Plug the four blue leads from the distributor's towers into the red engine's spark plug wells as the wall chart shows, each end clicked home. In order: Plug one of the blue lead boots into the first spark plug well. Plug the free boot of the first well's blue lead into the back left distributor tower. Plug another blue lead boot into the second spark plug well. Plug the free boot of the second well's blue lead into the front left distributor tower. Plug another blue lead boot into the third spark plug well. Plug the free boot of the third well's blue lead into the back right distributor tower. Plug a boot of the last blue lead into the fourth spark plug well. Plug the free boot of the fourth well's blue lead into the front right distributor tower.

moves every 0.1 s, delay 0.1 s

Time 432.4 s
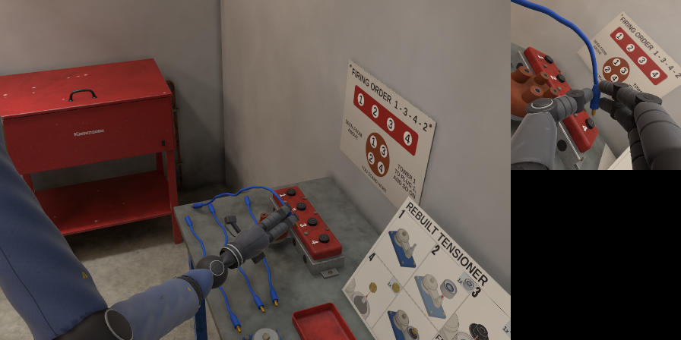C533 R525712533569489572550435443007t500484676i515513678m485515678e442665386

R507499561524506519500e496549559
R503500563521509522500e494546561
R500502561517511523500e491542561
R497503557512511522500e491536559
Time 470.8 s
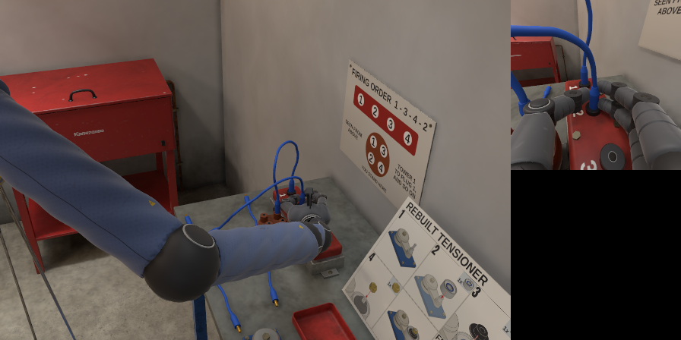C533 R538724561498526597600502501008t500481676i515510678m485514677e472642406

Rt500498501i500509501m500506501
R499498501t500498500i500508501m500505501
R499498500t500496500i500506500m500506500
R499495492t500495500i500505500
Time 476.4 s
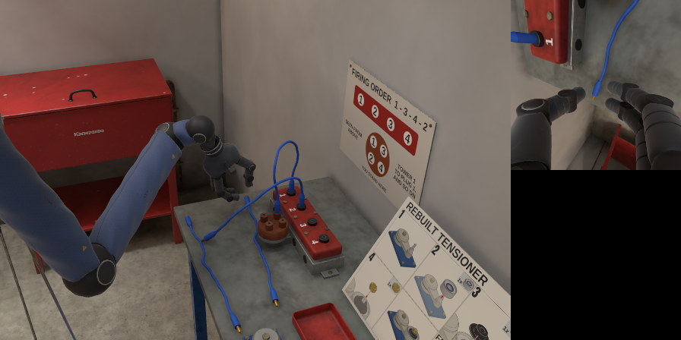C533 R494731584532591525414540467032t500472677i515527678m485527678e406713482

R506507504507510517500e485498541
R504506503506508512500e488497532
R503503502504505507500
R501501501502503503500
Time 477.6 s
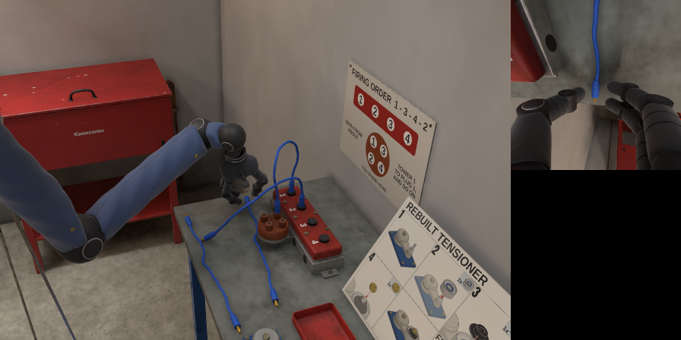C533 R497740588514594533403519484032t500472677i515527678m485527678e395711503

hold
hold
hold
Rt500505500i500496500m500496500
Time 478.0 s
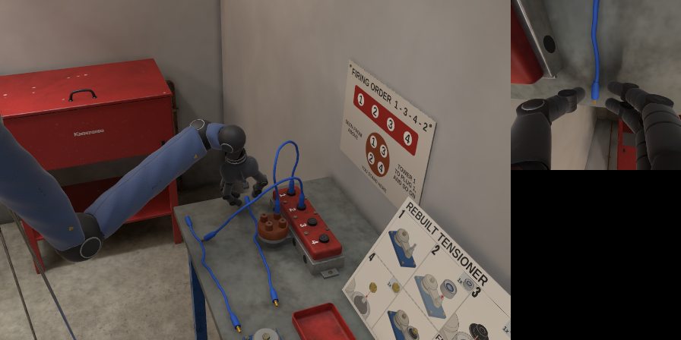C533 R497740588514594532403520484032t500472677i515527678m485527678e395711503

Rt500506500i500495500
Ri500495500m500496500
Rt500506500i500495500m500496500
Rt500506500i500495500m500496500
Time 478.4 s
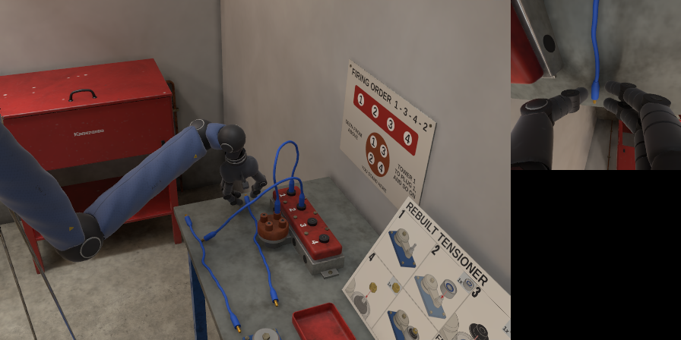C533 R497740588514594532403520484022t500478677i515522678m485523678e395711503

Rt500506500i500495500m500496500
Rt500506500i500495500m500496500
Rt500495500i500503500m500501500
Rt500488500i500509500m500508500
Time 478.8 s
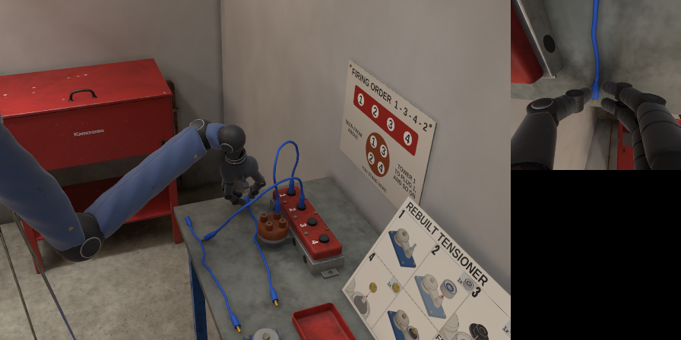C533 R497740588514594532403520484011t500484677i515517678m485519678e395711503

Ri500510500
hold
hold
hold
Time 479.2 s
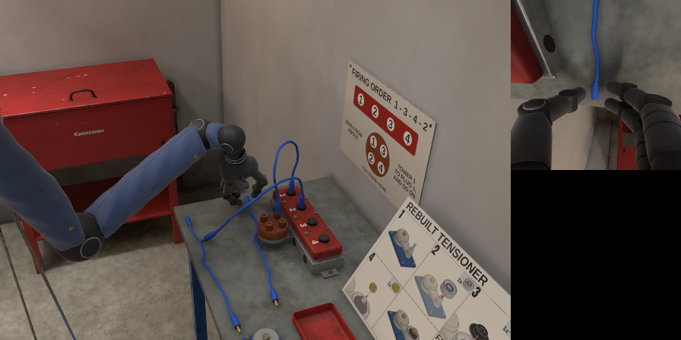C533 R497740588514594532403520484031t500472677i515526678m485526678e395711503

R498498500
R497492499
R497486496
R497479493
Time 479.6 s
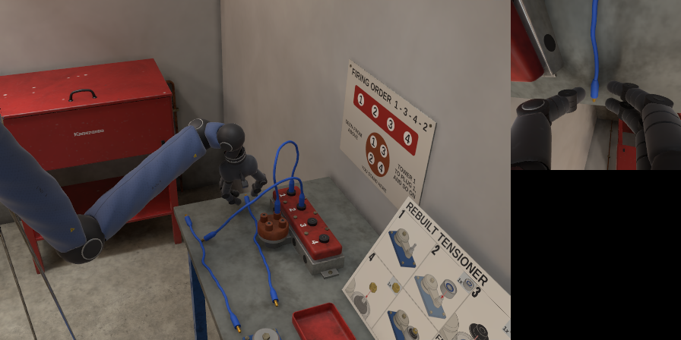C533 R496737587514594532403520484032t500472677i515527678m485527678e398712499

R496476492
R496478493
R497484495
R497490498
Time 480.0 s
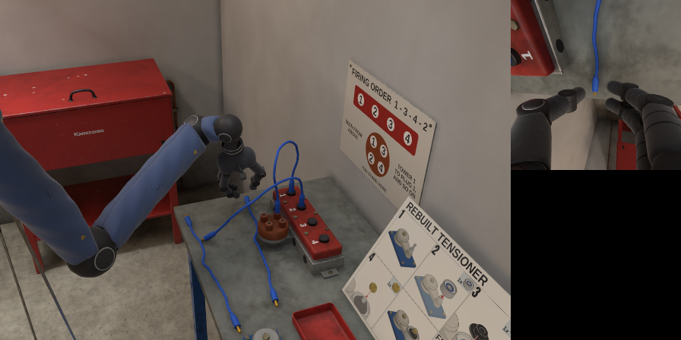C533 R495729584515594532403520484032t500472677i515527678m485527678e407711488

hold
hold
R499499500
hold
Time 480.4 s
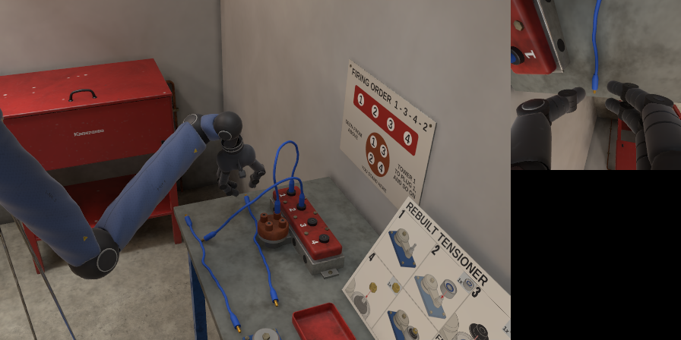C533 R495728584514594532403520484032t500472677i515527678m485527678e407711488

hold
R502499501498497497500
R506500502496494492500
R510501502494490487500
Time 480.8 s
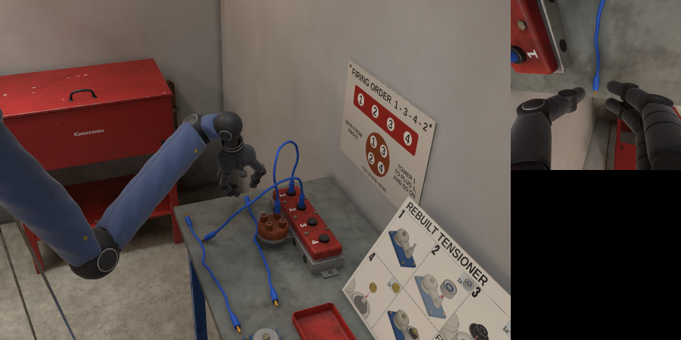C533 R496729584516594531404523481032t500472677i515527678m485527678e408711488

R511502501494487484500
R508502496493484483500
R500502490492482484500
R491500481491481487500
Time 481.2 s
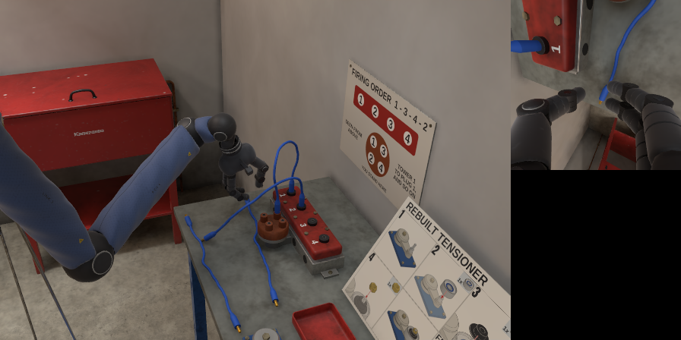C533 R501730582532591526421541455032t500472677i515527678m485527678e403713485

R481499474490481490500
R474498468489480493500e504504442
R468499464488480495500e506500438
R464498462487479495500e510494436
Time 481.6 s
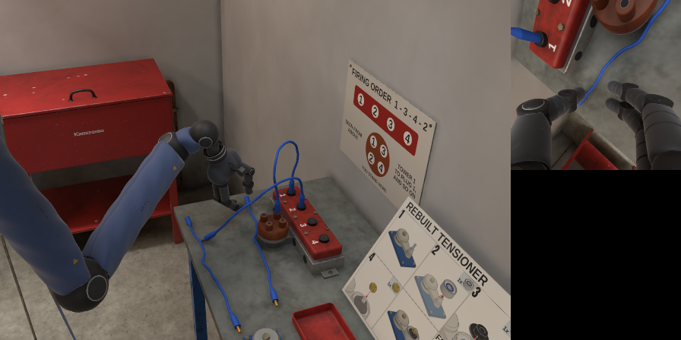C533 R492730571536591521440540431032t500472677i515527678m485527678e405714466

R463497463487479494500
R462498463488479493500
R463498463489479492500
R467498467490480492500
